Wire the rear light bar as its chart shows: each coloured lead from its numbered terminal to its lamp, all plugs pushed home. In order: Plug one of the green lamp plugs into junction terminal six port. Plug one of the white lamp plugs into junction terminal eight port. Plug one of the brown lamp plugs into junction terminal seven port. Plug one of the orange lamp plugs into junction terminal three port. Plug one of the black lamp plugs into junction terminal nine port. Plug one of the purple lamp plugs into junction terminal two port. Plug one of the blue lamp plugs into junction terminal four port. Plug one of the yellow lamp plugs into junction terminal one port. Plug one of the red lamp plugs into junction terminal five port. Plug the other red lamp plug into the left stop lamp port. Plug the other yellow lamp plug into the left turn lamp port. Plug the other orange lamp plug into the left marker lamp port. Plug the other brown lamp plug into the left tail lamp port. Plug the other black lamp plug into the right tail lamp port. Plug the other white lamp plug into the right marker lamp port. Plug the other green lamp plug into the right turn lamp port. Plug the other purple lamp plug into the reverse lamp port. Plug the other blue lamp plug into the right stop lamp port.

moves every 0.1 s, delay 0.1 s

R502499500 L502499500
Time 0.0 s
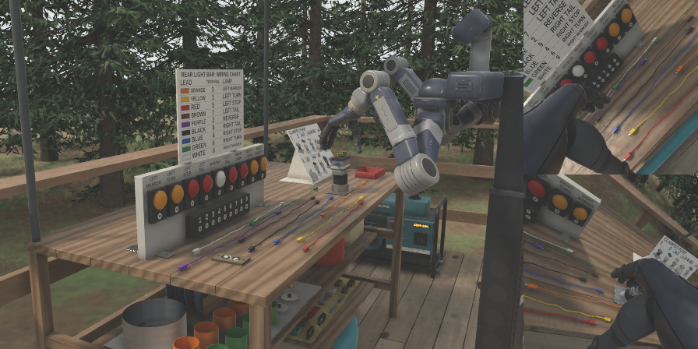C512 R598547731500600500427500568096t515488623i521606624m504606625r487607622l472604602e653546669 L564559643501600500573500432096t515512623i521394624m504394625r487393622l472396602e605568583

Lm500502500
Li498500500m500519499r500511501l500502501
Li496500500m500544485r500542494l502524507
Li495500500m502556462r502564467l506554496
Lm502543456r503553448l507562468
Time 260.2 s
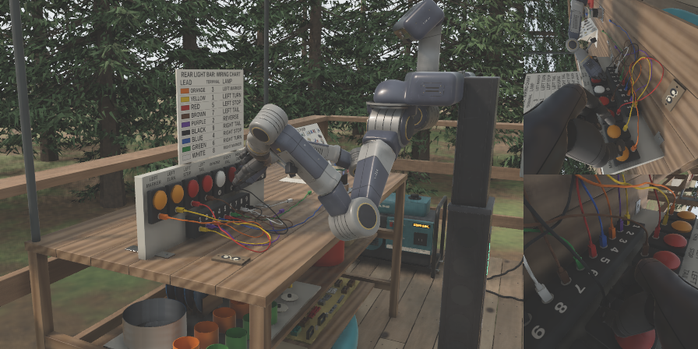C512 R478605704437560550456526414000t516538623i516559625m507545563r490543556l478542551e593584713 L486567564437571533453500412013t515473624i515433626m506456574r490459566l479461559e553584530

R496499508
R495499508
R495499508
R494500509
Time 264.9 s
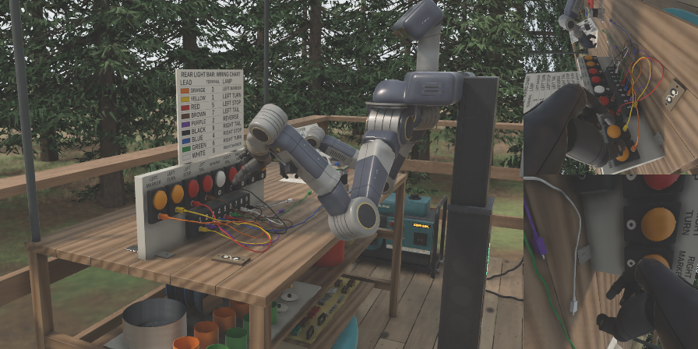C512 R531608758524576561404509527012t515528625i515567625m506543574r490540566l479539559e613597709 L486567564437571533453500412013t515473624i515433626m506456574r490459566l479461559e553584530

R497520533498523506500
R495520532499523506500
R495518529499522506500
R496515525499519505500
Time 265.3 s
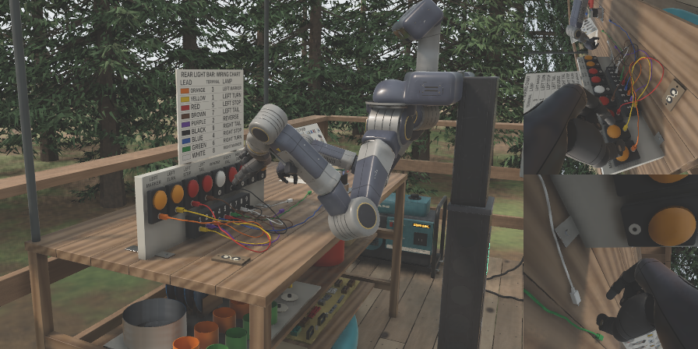C512 R530616770536579549417503555012t515528625i515567625m506543574r490540566l479539559e605593711 L486568564437571533453500412013t515473624i515433626m506456574r490459566l479461559e553584530

R498510517500512503500
R499504507500505502500
hold
hold
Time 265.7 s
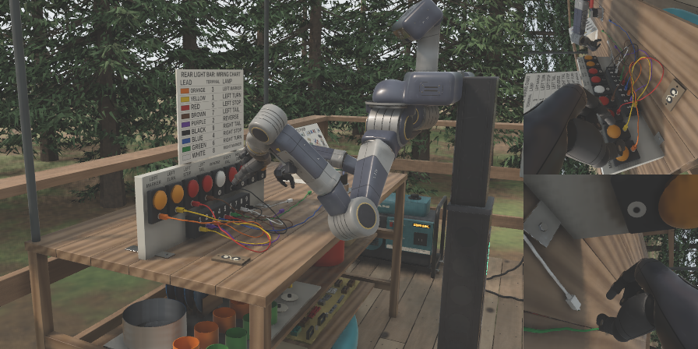C512 R529620776540581543427500568012t515528625i515567625m506543574r490540566l479539559e602590712 L486568564437571533453500412013t515473624i515433626m506456574r490459566l479461559e553584530

hold
R500509500505502495500
R499519499510504490500
R498522498512504488500
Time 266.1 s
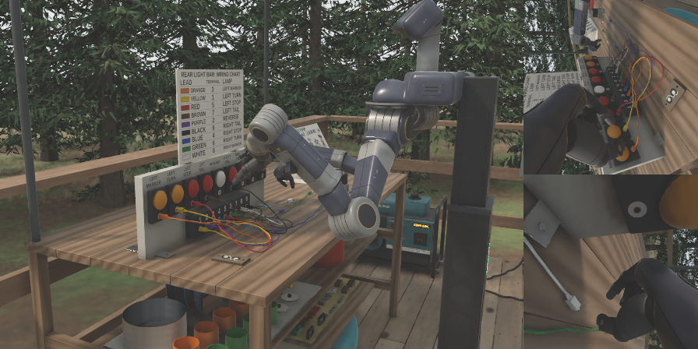C512 R529624776547575547429501570012t515528625i515567625m506543574r490540566l479539559e599589711 L486567564437571533453500412013t515473624i515433626m506456574r490459566l479461559e553584530

R499521498511504489500
R500520499509503493500
R501521499505502496500t500503500i500496500
R502518500502501498500t500504499i500497499
